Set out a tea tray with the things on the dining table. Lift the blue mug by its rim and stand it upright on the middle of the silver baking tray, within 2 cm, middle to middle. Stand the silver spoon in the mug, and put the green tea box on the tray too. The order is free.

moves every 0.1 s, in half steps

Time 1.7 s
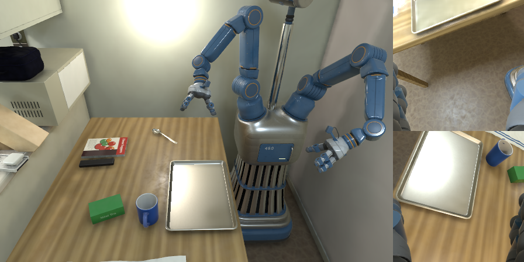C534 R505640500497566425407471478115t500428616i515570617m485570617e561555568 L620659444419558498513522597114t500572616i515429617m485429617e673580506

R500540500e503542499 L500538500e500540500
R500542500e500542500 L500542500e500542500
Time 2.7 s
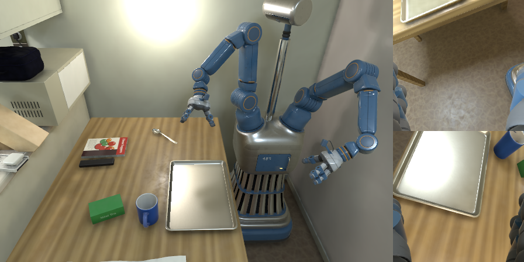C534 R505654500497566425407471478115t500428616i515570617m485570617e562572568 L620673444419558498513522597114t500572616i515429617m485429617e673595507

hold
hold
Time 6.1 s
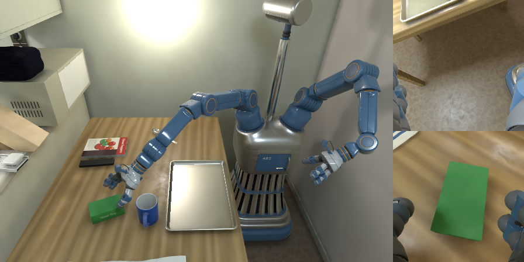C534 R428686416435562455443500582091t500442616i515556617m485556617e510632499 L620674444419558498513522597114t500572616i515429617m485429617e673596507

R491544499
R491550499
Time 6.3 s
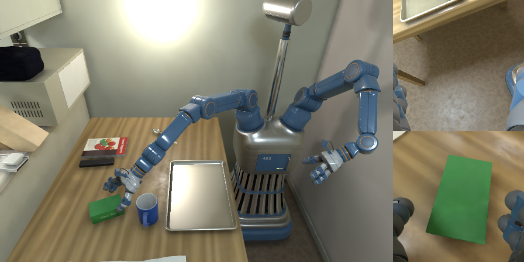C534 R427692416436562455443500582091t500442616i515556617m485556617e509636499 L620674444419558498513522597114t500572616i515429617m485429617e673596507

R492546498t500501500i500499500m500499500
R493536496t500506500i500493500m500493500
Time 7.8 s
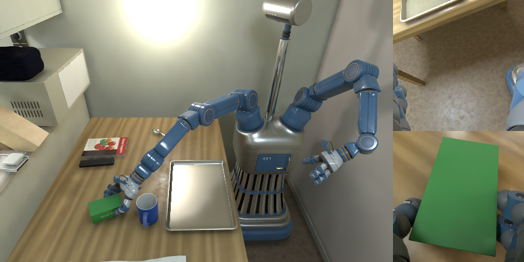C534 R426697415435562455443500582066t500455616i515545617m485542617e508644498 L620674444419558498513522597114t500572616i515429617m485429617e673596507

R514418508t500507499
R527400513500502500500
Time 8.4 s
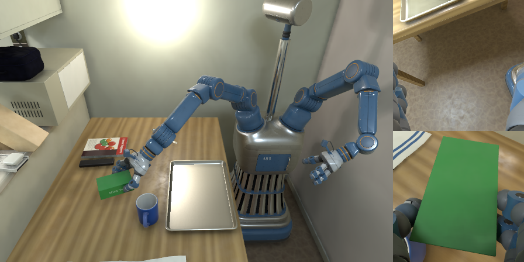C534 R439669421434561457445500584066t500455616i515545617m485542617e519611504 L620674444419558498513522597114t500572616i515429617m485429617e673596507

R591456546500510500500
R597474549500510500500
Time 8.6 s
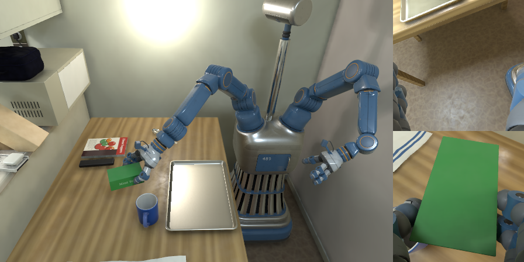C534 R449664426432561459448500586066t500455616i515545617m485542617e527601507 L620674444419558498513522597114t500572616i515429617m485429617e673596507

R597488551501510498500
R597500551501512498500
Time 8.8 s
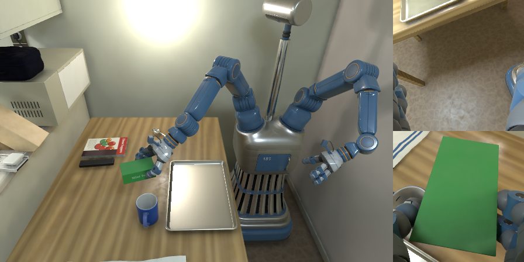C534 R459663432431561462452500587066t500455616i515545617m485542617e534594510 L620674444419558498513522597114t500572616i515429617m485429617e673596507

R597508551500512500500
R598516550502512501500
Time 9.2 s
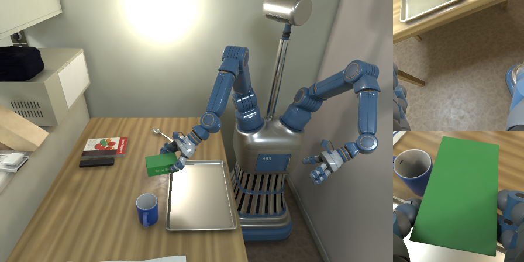C534 R481666443428561468459500591066t500455616i515545617m485542617e543585517 L620674444419558498513522597114t500572616i515429617m485429617e673596507

R593536551500510500500
R591542550502510501500
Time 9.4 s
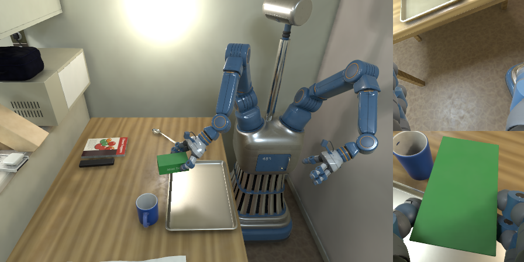C534 R491670449427561470463501593066t500455616i515545617m485542617e546583519 L620674444419558498513522597114t500572616i515429617m485429617e673596507

R588546551502512501500
R584550550500514500500e540500479
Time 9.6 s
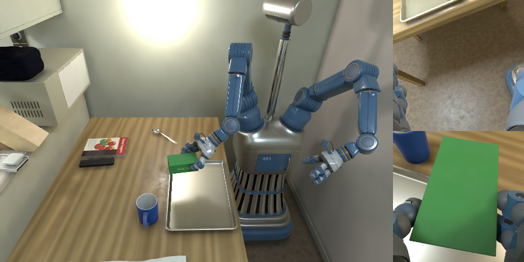C534 R500675454426561474467500594066t500455616i515545617m485542617e548583519 L620674444419558498513522597114t500572616i515429617m485429617e673596507

R581554551500514500500
R577558551502512501500
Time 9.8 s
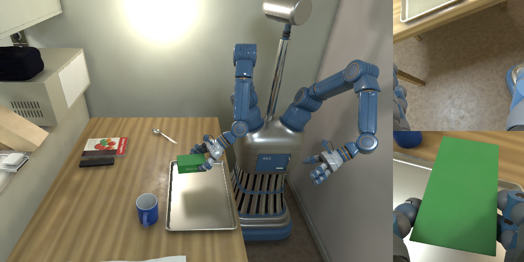C534 R509680460424561477472501596066t500455616i515545617m485542617e553583516 L620674444419558498513522597114t500572616i515429617m485429617e673595507

R569560549503512499500
R553548537501510498500
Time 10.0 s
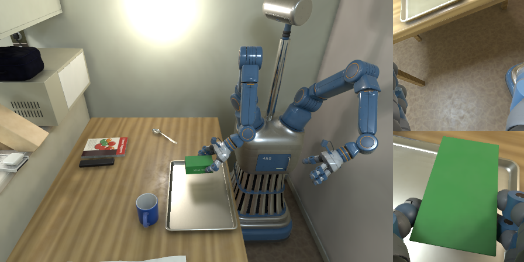C534 R517687465423561481476500597066t500455616i515545617m485542617e558585512 L620674444419558498513522597114t500572616i515429617m485429617e673596506

R534532524500506500500
R517518514500504500500
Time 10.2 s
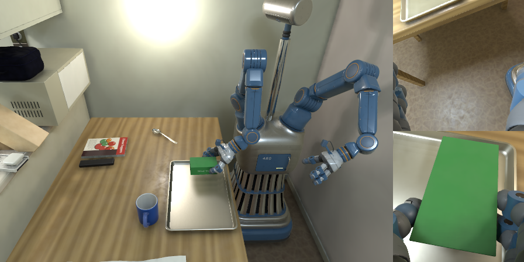C534 R520690468423562483478500598066t500455616i515545617m485542617e561587509 L620674444419558498513522597114t500572616i515429617m485429617e673595506

Ri499492499
hold
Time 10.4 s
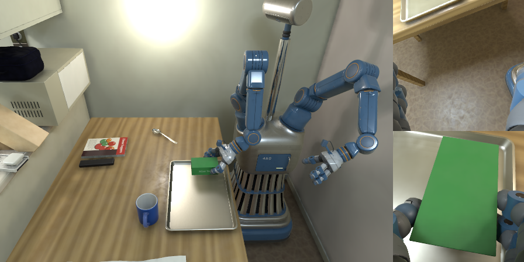C534 R522692469423561484479500598066t500455616i515545617m485542617e562587508 L620674444419558498513522597114t500572616i515429617m485429617e673595507

hold
R500508500
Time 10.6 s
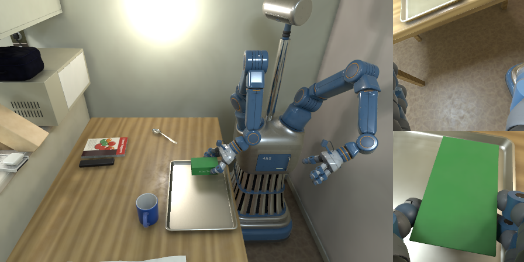C534 R521692469423562484479500598066t500455616i515545617m485542617e562587508 L620674444419558498513522597114t500572616i515429617m485429617e673595507

R500518500
R500526500
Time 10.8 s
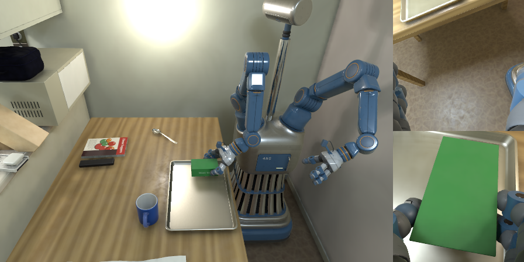C534 R521694469423562484479500598066t500455616i515545617m485542617e563588506 L620674444419558498513522597114t500572616i515429617m485429617e673595506

R499526502
R499522502
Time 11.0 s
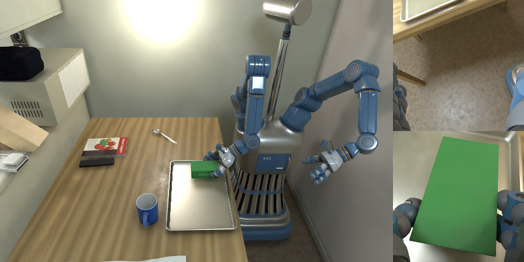C534 R521697469423562484479500598066t500455616i515545617m485542617e564591504 L620674444419558498513522597114t500572616i515429617m485429617e673595507

R500514500
R502506501
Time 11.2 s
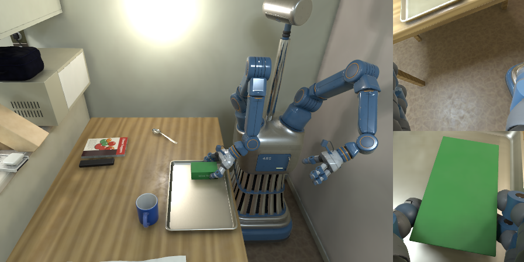C534 R521699469423562484479500598066t500455616i515545617m485542617e564592502 L620674444419558498513522597114t500572616i515429617m485429617e673595507

R502502501
hold
hold
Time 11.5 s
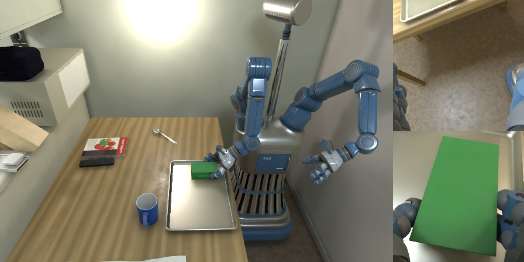C534 R522699469423562484479500598066t500455616i515545617m485543617e564592502 L620674444419558498513522597114t500572616i515429617m485429617e673595506

Rt500503500i499496500m500498500
R500498500t500499500i500499500m500499500
Ri500501500m500501500
R500496500t500499500i500502500m500502500
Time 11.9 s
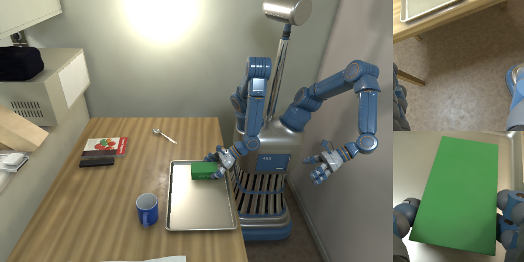C534 R522699469423562484479500598068t500454616i515546617m485543617e564592502 L620674444419558498513522597114t500572616i515429617m485429617e673596506

R502486501t500498500i500503500m500503500
R503472502t500497500i500503500m500503500
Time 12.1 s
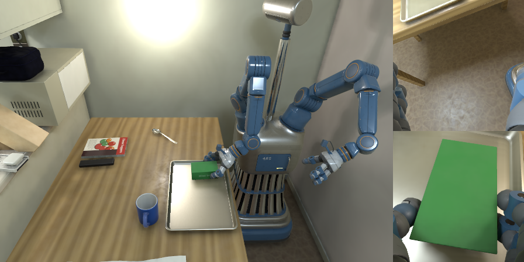C534 R522697469423562484479500598070t500453616i515547617m485545617e564591503 L620674444419558498513522597114t500572616i515429617m485429617e673596506

R507450504t500492500i500507500m500508500
R510436503t500494500i500505500
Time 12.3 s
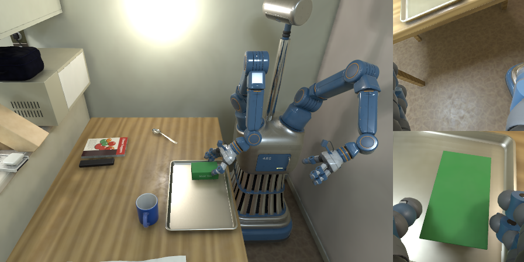C534 R523691469423562484479500598077t500449616i515550617m485548618e562588508 L620674444419558498513522597114t500572616i515429617m485429617e673596506

R508444502
R503462502
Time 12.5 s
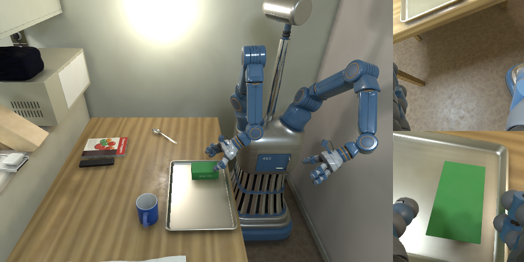C534 R524685469423562484479500598082t500447616i515552617m485551617e560584513 L620674444419558498513522597114t500572616i515429617m485429617e673596506

R502482501
R500494500
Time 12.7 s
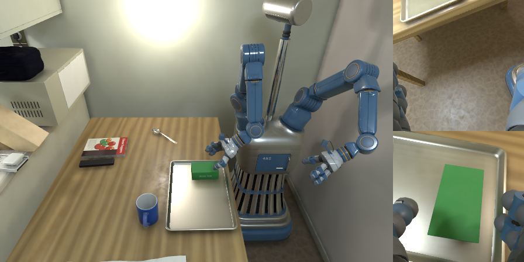C534 R524684469423562484479500598083t500447616i515552617m485552617e559583515 L620674444419558498513522597114t500572616i515429617m485429617e673596506

hold
hold
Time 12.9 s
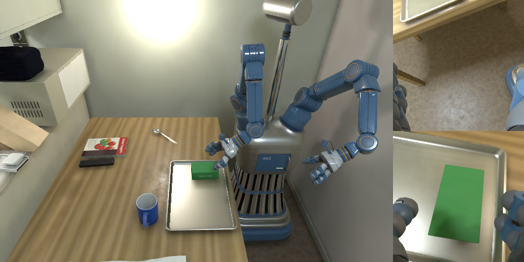C534 R524684469423562484479500598083t500447616i515552617m485552617e559583515 L620674444419558498513522597114t500572616i515429617m485429617e673596506

R491496492498494499500t500503500i500497500m500497500
R479490481497486498500t500509500i500491500m500492500
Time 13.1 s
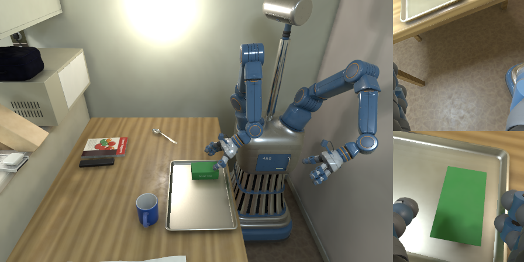C534 R522683468424562481476501597081t500448616i515551617m485551617e559582516 L620674444419558498513522597114t500572616i515429617m485429617e673596506

R461482468495478497500t500512500i500488500m500488500
R447478456494470494500t500512500i500488500m500488500
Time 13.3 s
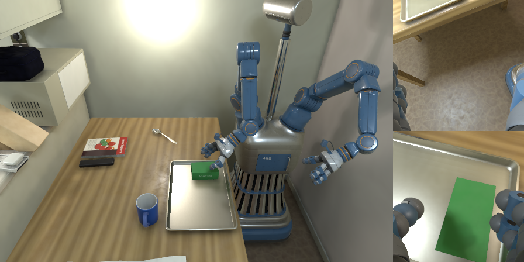C534 R518681464427562473467503594068t500455616i515544617m485545617e555582518 L620674444419558498513522597114t500572616i515429617m485429617e673595507

R439476446494466494500t500512500i500488500m500488500
R433474443494464494500t500512500i500488500m500488500
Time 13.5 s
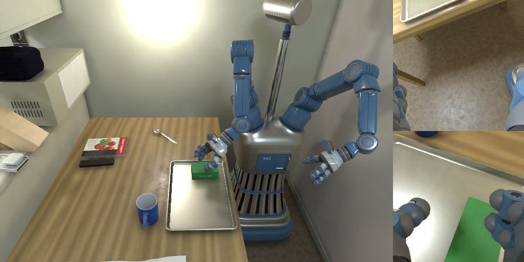C534 R512679459431563465458505591059t500459616i515540617m485540618e550581522 L620674444419558498513522597114t500572616i515429617m485429617e673595506

R428472440495464493500t500512500i500488500m500488500
R425472438495464493500t500512500i500488500m500488500
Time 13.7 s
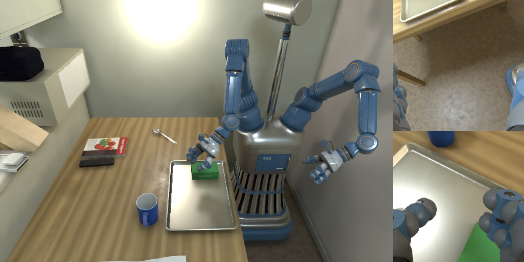C534 R505676453438564455447508584046t500466616i515534618m485534618e545581525 L620674444419558498513522597114t500572616i515429617m485429617e673596506

R421472436497464494500t500504500i500497500m500497500
R420474434500464493500t500509497i500493498m500493498
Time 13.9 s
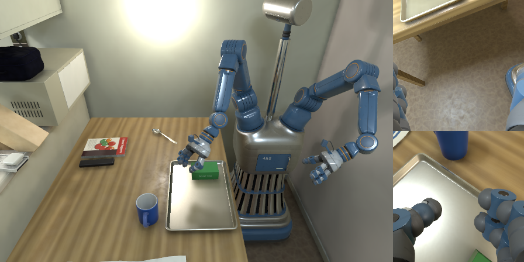C534 R494673444448566445434511574035t500471616i515529618m485529618e541581525 L620674444419558498513522597114t500572616i515429617m485429617e673595506

R420476434501466494500t500504500i500496500m500496500
R419480435503468495500t500505499i500496499m500496499
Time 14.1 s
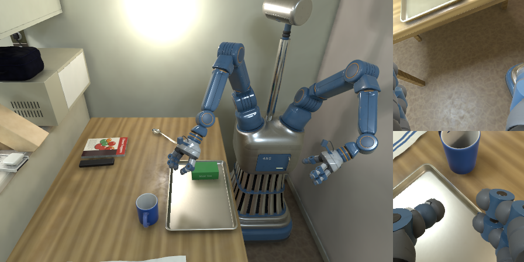C534 R487671438455567441427511568030t500474615i515527617m485527617e538584523 L620674444419558498513522597114t500572616i515429617m485429617e673595507

R419482435504470498500t500509496i500491497m500491497
R417486436504470498500t500500501i500497500m500497500
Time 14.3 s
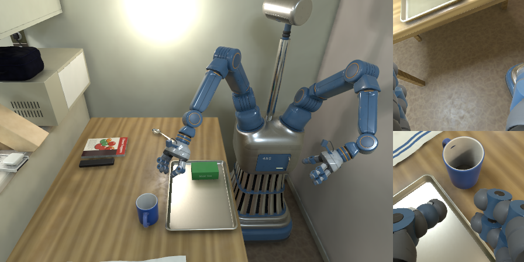C534 R476669430464569437419511557022t500478614i515523616m485523616e534588519 L620674444419558498513522597114t500572616i515429617m485429617e673595507

R415492435507470500500t500505498i500496499m500496499
R415498435508472502500t500496503i500502502m500501502
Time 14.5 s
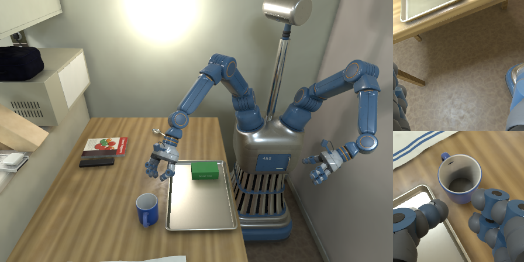C534 R467668423472571435413509548020t500479614i515522616m485522616e529594513 L620674444419558498513522597114t500572616i515429617m485429617e673595507

R422506439510474506500t500502500i500499500m500499500
R429514448511478509500t500497502i500501501m500501501
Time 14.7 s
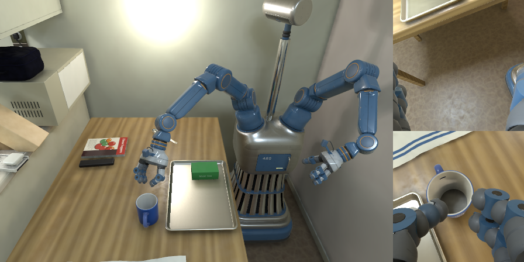C534 R458669417476573436409505540021t500478615i515522617m485522617e524604506 L620674444419558498513522597114t500572616i515429617m485429617e673595507

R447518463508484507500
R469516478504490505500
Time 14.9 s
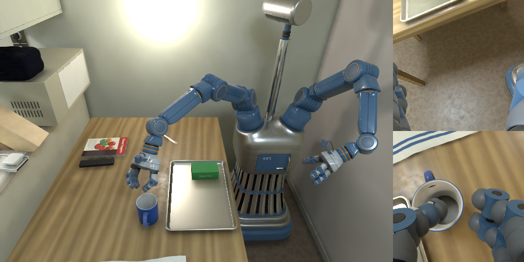C534 R453671413478574437407502535023t500477616i515522617m485522617e520613501 L620674444419558498513522597114t500572616i515429617m485429617e673595507

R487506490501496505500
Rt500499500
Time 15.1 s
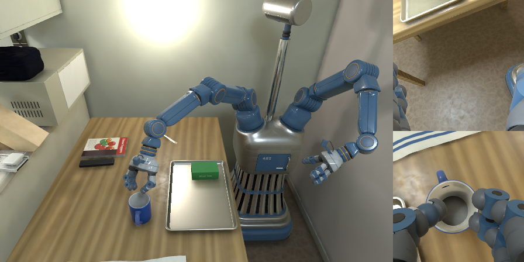C534 R452672412477574437406500534024t500476616i515523617m485522617e519616500 L620674444419558498513522597114t500572616i515429617m485429617e673595507

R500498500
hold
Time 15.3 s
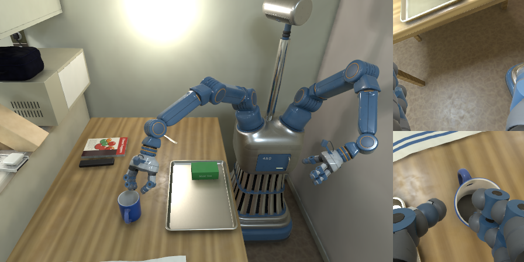C534 R452672412477574437406500535024t500476616i515523617m485522617e519616500 L620674444419558498513522597114t500572616i515429617m485429617e673595507

R500500500
hold
R500498500
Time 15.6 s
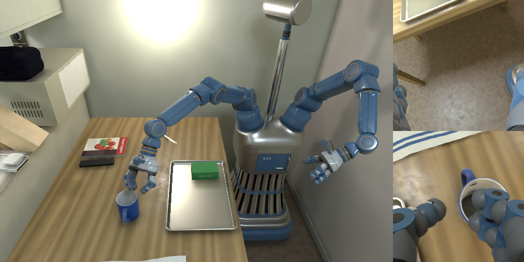C534 R452672412477574437406500535024t500476616i515523617m485522617e519616500 L620674444419558498513522597114t500572616i515429617m485429617e673596506

R488498505500506500500
R474500508500514500500
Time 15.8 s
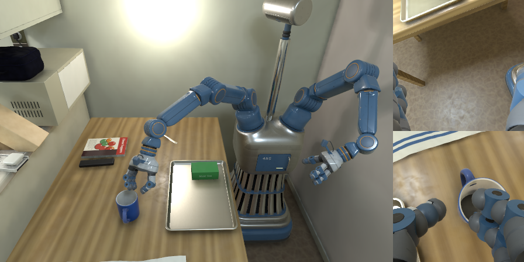C534 R451672413476574438407500536024t500476616i515523617m485522617e519617500 L620674444419558498513522597114t500572616i515429617m485429617e673596506

R460500514500524500500
R448502519500532500500
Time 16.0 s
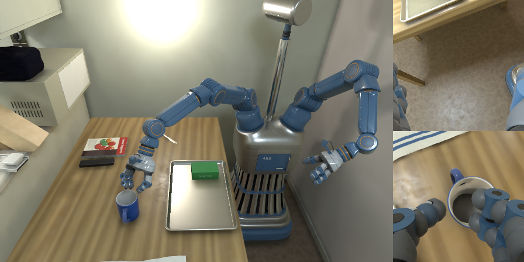C534 R447672414470574440410500544024t500476616i515523617m485522617e519618499 L620674444419558498513522597114t500572616i515429617m485429617e673595506

R441502519500534500500
R442510520500534500500
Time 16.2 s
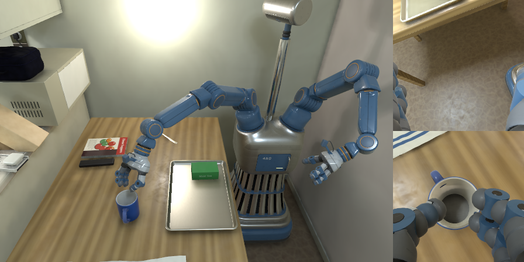C534 R442672415465574443415500552024t500476616i515523617m485522617e518622497 L620674444419558498513522597114t500572616i515429617m485429617e673595507

R459530511500524500500
R478550501500510500500
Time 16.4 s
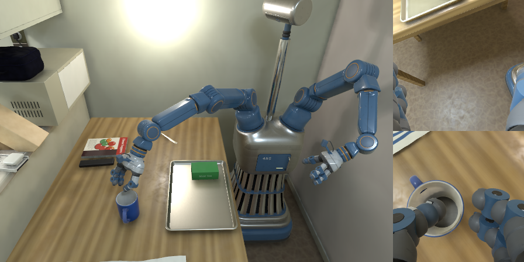C534 R436675417458575448422500563024t500476616i515523617m485522617e517626496 L620674444419558498513522597114t500572616i515429617m485429617e673595507

R489552498
R495542497t500503500i500498500m500498500
